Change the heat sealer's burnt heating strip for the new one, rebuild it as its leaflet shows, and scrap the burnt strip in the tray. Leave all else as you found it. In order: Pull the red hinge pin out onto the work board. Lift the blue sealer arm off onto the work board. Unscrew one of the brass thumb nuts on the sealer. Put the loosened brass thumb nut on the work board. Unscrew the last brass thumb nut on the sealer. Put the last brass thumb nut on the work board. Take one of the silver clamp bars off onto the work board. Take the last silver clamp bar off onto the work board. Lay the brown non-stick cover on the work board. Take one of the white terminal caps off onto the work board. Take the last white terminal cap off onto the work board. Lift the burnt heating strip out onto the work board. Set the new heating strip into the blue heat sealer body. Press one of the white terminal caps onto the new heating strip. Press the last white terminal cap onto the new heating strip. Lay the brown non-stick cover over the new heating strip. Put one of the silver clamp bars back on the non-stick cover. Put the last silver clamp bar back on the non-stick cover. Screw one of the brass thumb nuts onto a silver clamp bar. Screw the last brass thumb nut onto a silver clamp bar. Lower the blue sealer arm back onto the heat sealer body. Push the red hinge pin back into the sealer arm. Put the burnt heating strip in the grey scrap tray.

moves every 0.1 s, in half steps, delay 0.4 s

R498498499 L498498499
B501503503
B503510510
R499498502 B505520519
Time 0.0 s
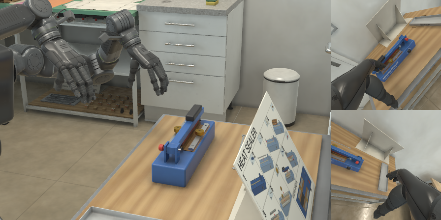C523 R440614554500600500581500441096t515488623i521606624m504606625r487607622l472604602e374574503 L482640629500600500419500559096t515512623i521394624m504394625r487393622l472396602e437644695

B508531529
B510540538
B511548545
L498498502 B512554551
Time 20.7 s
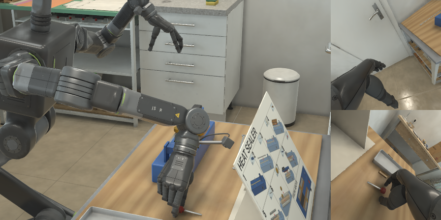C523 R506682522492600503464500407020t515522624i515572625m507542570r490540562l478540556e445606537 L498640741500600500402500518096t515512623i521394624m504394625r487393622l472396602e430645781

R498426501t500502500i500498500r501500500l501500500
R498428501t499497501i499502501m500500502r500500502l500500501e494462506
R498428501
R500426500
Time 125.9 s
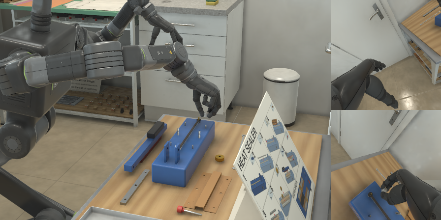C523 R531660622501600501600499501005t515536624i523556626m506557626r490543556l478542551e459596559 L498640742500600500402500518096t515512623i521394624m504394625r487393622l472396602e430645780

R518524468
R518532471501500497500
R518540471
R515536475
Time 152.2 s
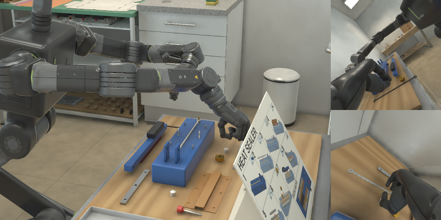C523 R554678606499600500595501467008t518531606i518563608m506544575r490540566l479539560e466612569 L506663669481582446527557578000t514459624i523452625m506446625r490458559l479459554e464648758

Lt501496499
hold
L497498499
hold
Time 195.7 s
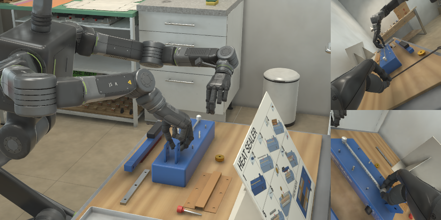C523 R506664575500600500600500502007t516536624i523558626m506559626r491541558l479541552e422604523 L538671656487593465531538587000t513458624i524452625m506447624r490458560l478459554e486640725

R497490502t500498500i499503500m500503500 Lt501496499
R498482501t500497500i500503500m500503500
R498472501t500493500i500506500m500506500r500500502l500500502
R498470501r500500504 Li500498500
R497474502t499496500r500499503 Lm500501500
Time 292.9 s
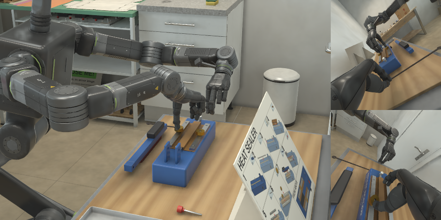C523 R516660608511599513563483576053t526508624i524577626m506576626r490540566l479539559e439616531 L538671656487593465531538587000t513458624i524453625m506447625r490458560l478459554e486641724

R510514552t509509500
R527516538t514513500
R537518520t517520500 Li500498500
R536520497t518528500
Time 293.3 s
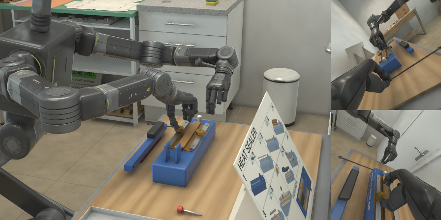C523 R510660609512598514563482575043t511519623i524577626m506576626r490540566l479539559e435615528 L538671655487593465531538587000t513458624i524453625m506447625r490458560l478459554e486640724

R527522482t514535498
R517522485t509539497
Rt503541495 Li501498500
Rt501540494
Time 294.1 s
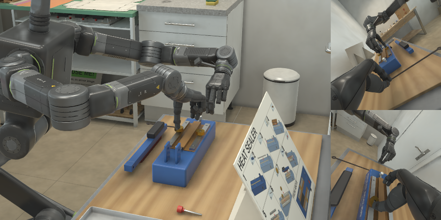C523 R516659609510599512563484576059t526503625i524577626m506576626r490540566l479539559e441616533 L537671656487593465531538587000t513458624i524453625m506447625r490458560l478459554e486640724

Rt493541492
R506520506t492541492
R496520493t491542491
R486520488t489541491e470510476
R475520494t488538491e467506475
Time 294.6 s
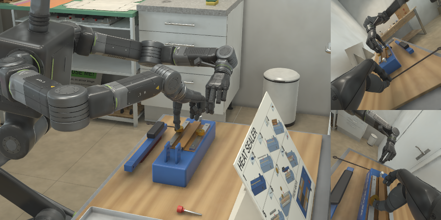C523 R516660609510599513563484576056t526506624i524577626m506576626r490540566l479539559e440616532 L537671655487593465531538587000t513458624i524453625m506447625r490458560l478459554e486640724

R471518510t487533491
R476516530t490527492
R490514546t494522494
R510512552t500520495
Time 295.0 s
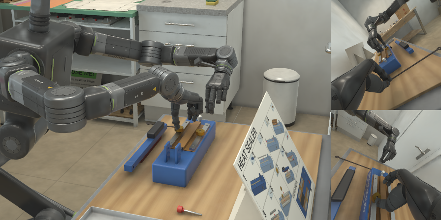C523 R514660607510599513563484576046t522516624i524577626m506576626r490540566l479539559e438616530 L537671656487593465531538587000t513458624i524453625m506447625r490458560l478459554e486640724

R528512548t506521496
R543514533t510525496
R547518512t513532496
R541520490t514537496
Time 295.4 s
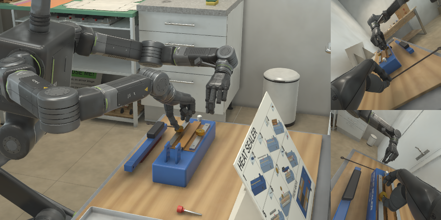C523 R508661609511598513564483575039t503523622i524577626m506576626r490540566l479539559e435615529 L538671655487593465531538587000t513458624i524453625m506447625r490458560l478459554e486640724

R528520477t512541496
R500518472t515526496
R474496467t503489503e463502473
R453494483t499479505e464494475
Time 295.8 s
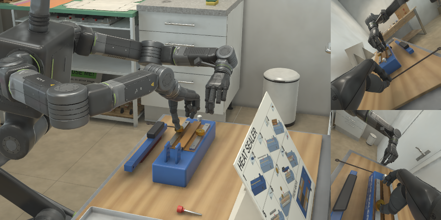C523 R513660613511599512564484575060t505502623i524577626m506576626r490540566l479539559e441615533 L537671655487593465531538587000t513458624i524453625m506447625r490458560l478459554e486640724

R454496504t497479504
R461504525t502475504
R471504538t509472504
R488508547t512471504
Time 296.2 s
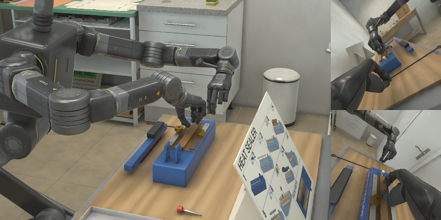C523 R516663608512598514563482576022t518539620i524577626m506576626r490540566l479539559e438618530 L539672656487593464531538587000t513458624i524453625m506447625r490458560l478459554e486640725

R505512541t520475504
R521514527t526481504
R528516504t532488504
R523518484t534496503
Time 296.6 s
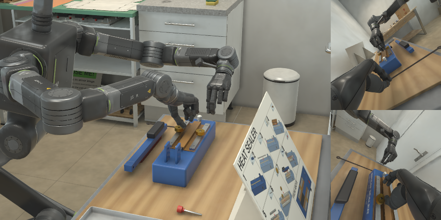C523 R512661610514598515562479576033t498529620i524577626m506576626r490540566l479539559e435616529 L538671656487593465531538587000t513458624i524453625m506447625r490458560l478459554e486640725

R509520469t533502502
R489522465t527505500e477510481
R468522473t521505499
R452520489t517501499
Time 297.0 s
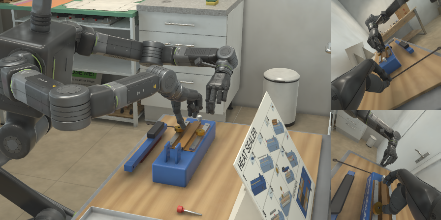C523 R516660614514598514562481576057t501505622i524577626m506576626r490540566l479539559e441616533 L538671656487593464531538587000t513458624i524453625m506447625r490458560l478459554e486640725

R448518510t515497500
R457516533
R481504543t499502501
R505498544t489502501
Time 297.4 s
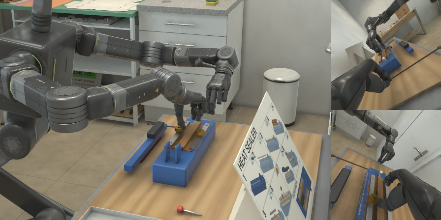C523 R517660607513598514562481576044t519517624i524577626m506576626r490540566l479539559e438616530 L538672656487593465531538587000t513458624i524453625m506447625r490458560l478459554e486641725

R524498532t487503501
R537498515t487503500
R539498496
R531498475t493501500
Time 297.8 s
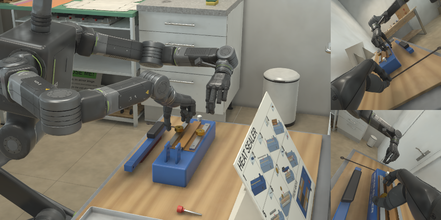C523 R509663611512598515563481576048t532514624i524577626m506576626r490540566l479539559e436617529 L538671656487593464531538587000t513458624i524453625m506447625r490458560l478459554e486640725

R517500458t491499500e491502493
R493502453t491496500
R472502461t493492500
R456504480t497490500
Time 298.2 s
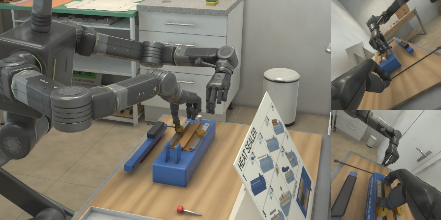C523 R515662616512598515563481576043t521518625i524577626m506576626r490540566l479539559e441617533 L538671656487593464531538587000t513458624i524453625m506447625r490458560l478459554e486640725

R451502496t500489500
R456502508t504492500
R467502508496500505500t507496500
R489508493485500514500t505502501
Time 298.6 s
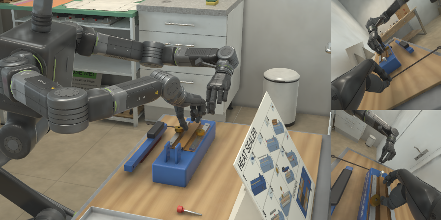C523 R516662608513598515563481575038t511524624i524577626m506576626r490540566l479539559e438617530 L538671656487593464531538587000t513458624i524453625m506447625r490458560l478459554e486640725

R502510483478500518500t503504501
R504506486485500514500
hold
R497498499498500501500t500502500
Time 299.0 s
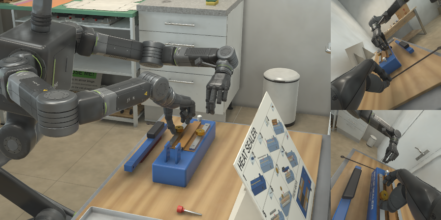C523 R508663608512598514563482575049t512513624i524577626m506576626r490540566l479539559e433617527 L538671656487593465531538587000t513458624i524453625m506447625r490458560l478459554e486640725

hold
hold
R502490503513500490500
R505484509521500481500e476514484
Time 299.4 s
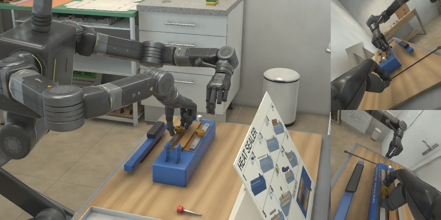C523 R508665606503600505564494577045t515516625i524577626m506576626r490540566l479539559e437615529 L538671656487593464531538587000t513458624i524453625m506447625r490458560l478459554e486640725

R501486525519500482500 Li500498500
R497494541
R505498548
R521498543 Li501498500
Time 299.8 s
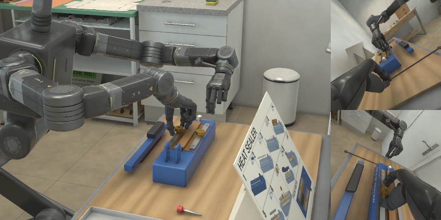C523 R508664606505600506564492577045t516517625i524577626m506576626r490540566l479539559e436615529 L538671656487593464531538587000t513458624i524453625m506447625r490458560l478459554e486640725

R536496525t499506499
R542498505
R538498478t496506499
R523500461t493502499
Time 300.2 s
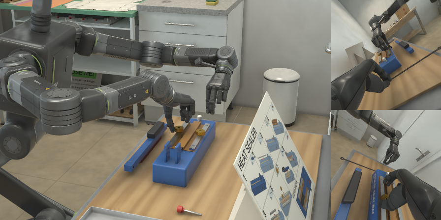C523 R509663612512598515563481575049t516513625i524577626m506576626r490540566l479539559e436617529 L538671656487593465531538587000t513458624i523453625m506447625r490458560l478459554e486640725

R500500453t493499500
R479500457t494495500e471500478
R461500474t497492501e468496477
R453500495t500490501e473494481
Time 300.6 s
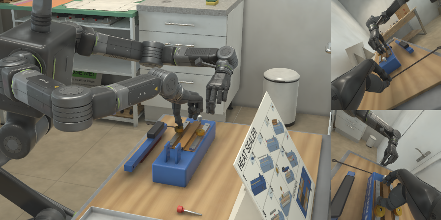C523 R516662615512598515563481575041t519521624i524577626m506576626r490540566l479539559e441617533 L538671656487593464531538587000t513458624i524453625m506447625r490458560l478459554e486640725

R458500520t502490502e492496495
R471500538t507494501e508496505
R496500544t509499501e527496519
R517498541t509504501
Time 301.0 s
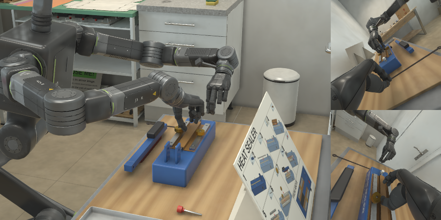C523 R515662607513598515563480575038t510524623i524577626m506576626r490540566l479539559e436617529 L538671656487593465531538587000t513458624i524453625m506447625r490458560l478459554e486640725

R534498526t506508500
R542498505t502511500
R537498480t498511499
R526498461t494507499
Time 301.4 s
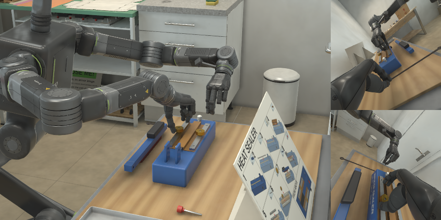C523 R509662612513598514563481575054t512508624i524577626m506576626r490540566l479539559e436616529 L538671655487593465531538587000t513458624i524453625m506447625r490458560l478459554e486640725

R502500452t491502500
R481502456t491497500
R462502471t492492501
R453502491t494485502
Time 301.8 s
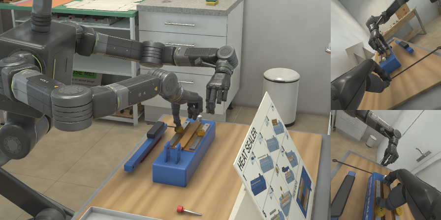C523 R516662615512598515563481575042t523519624i524577626m506576626r490540566l479539559e441617533 L538671656487593464531538587000t513458624i524453625m506447625r490458560l478459554e486640725

R456498512t498478504e489490493
R463496528t504471505e505486504
R482496536t510466505
R498498536t515466504
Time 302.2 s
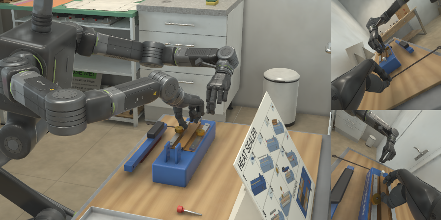C523 R515662608513598515563480575026t513535621i524577626m506576626r490540566l479539559e437618529 L538672656487593464531538587000t513458624i524453625m506447625r490458560l478459554e486641725

R518502522t520468503
R526504505t524473502
R520504483t529478502
R510506466t527483500
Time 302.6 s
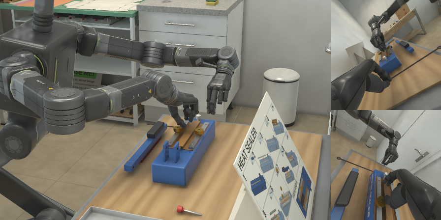C523 R512662612514598515562479576032t499530621i524577626m506576626r490540566l479539559e437616529 L538671656487593464531538587000t513458624i524453625m506447625r490458560l478459554e486640725

R491508457t524486499
R471508459t518485499
R453508472
R444506487t512474500e468494477
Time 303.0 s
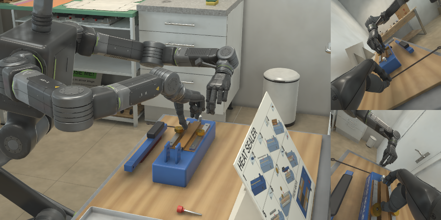C523 R517661614514598515561480576049t507512624i524577626m506576626r490540566l479539559e441617533 L538671656487593464531538587000t513458624i524453625m506447625r490458560l478459554e486640725

R441504498t513468501
R446504499497500506500t513464501
R464514486487500517500t513461500
R482524473477502525500
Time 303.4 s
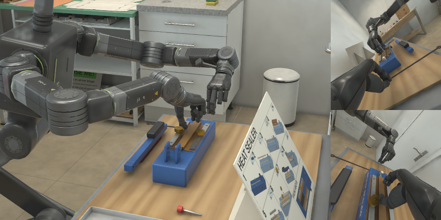C523 R516662609514598515562479576033t517528622i524577626m506576626r490540566l479539559e437618530 L539672656487592464531538587000t513458624i524453625m506447625r490458560l478459554e486641725

R490524476480502521500t510467498
R501506490t494506501
R502498499497500502500t488520502
Rt488521502
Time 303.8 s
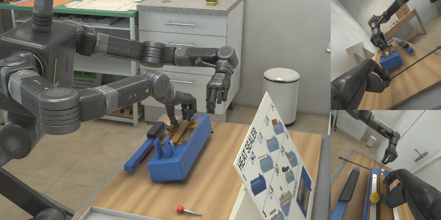C523 R510661609513598513562482576037t519525624i524577626m506576626r490540566l479539559e434616528 L538671656487593464531538587000t513458624i524453625m506447625r490458560l478459554e486640725

Rt494513500
Rt497506500
Rt497505500
Rt497505499
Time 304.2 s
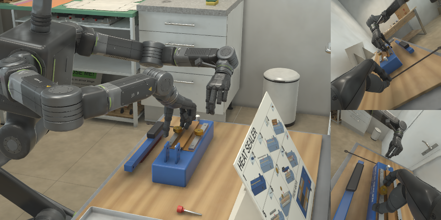C523 R508664605504600504564494577058t522504625i524577626m506577625r490540566l479539559e436615529 L538671655487593465531538587000t513458624i524453625m506447625r490458560l478459554e486640725

Rt496506499
R498498501498500501500t497506499i500494500m500495500
R495498503493500504500
R493498504492500507500t497506500i500494500m500495500
Rt500504500i500494500m500495500
R497498502t500504500i500494500m500495500
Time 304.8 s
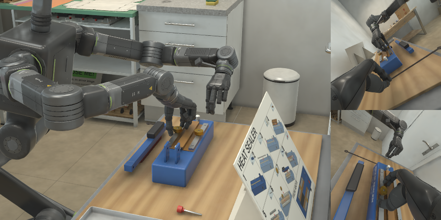C523 R508664605503600504564495577047t518514625i524577626m506577625r490540566l479539559e437615529 L538671656487593465531538587000t513458624i524453625m506447625r490458560l478459554e486640725

Rt500504500i500493500m500495500
R498496501500516500500t500504500i500493500m500494500
R498498501500544500500t500504500i500493500m500495500
R497498499499572498500t500505500i499499499m500499500
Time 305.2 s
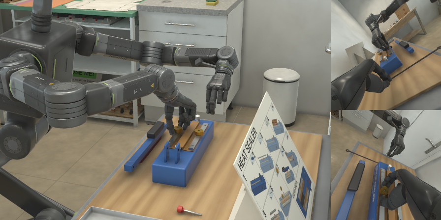C523 R507664605500600500564500577034t515521624i524569626m506570626r490540566l479539559e438613530 L538671656487593464531538587000t513458624i524453625m506447625r490458560l478459554e486640725

R497498499499588498500t500505500i499500499m500500499
R497498499500594500500t500501500i499498499m500498499
R498498501500604500500t501505498i499490498m500494498r500500499
R498498501500612500500t502512497i498487497m499491497r500500497l500500498
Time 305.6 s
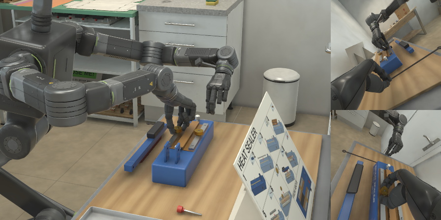C523 R507664606500600500572500569024t515525624i525563626m506565626r490540566l479539559e438612530 L538671656487593464531538587000t513458624i524453625m506447625r490458560l478459554e486640725

R499498498498620501500t502517495i498487496m499489496l501500497e572490571
R498498497498618501500i498490497m499488496r500500497
R497498495498608501500t506516496r500500497l501501497e565490583
R494498494497590499500t510515496r500500497 Li500498500
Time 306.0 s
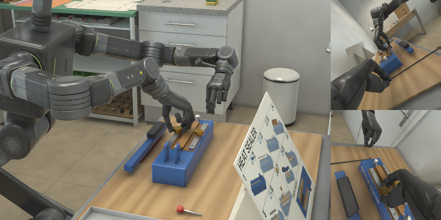C523 R507664606500600500599500515021t515528624i524563626m507566626r490540566l479539559e442610534 L538671656487593464531538587000t513458624i524453625m506447625r490458560l478459554e486640725

R494498494498558501500t512516496i497493498r500500497l500500498
Rt513516496m499488495r500500497l500500498
R492498491499508503500
R490498492t504515495i498493497m499485494r500501498l500501498
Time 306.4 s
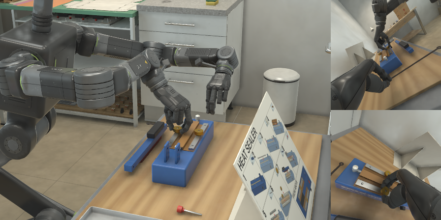C523 R508664606500600501583500444017t508530623i525558625m506565626r490540562l479539556e454608547 L538671656487593464531538587000t513458624i524453625m506447625r490458560l478459554e486641725

hold
hold
Rt501507498i498497499m500492497 Li501497501
R490496492t500500501i499500500m501500500r500499501l500500501
